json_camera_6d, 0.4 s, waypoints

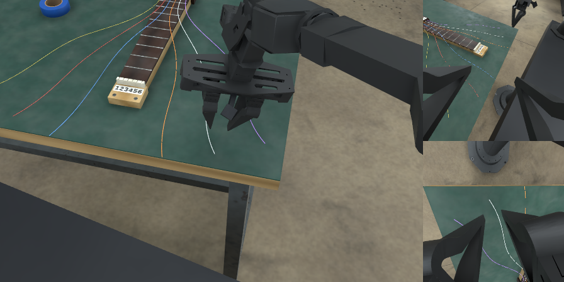R 14 -30 619, -22 55 80, -97 -10 -20, 26. L -340 -130 567, 77 34 53, 3 82 -57, 66. Camera 1380, 0 -63 -77
{"right": {"position": [0.014, -0.030, 0.619], "rotation": [0.033, 0.828, -0.560, -0.974, -0.099, -0.204], "gripper": 0.026}, "left": {"position": [-0.340, -0.130, 0.567], "rotation": [0.632, -0.458, -0.625, 0.030, 0.820, -0.571], "gripper": 0.066}}

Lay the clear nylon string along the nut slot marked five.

{"right": {"position": [0.011, -0.017, 0.653], "rotation": [0.325, 0.814, -0.481, -0.941, 0.231, -0.246], "gripper": 0.026}, "left": {"position": [-0.340, -0.130, 0.567], "rotation": [0.631, -0.458, -0.626, 0.031, 0.821, -0.570], "gripper": 0.066}}
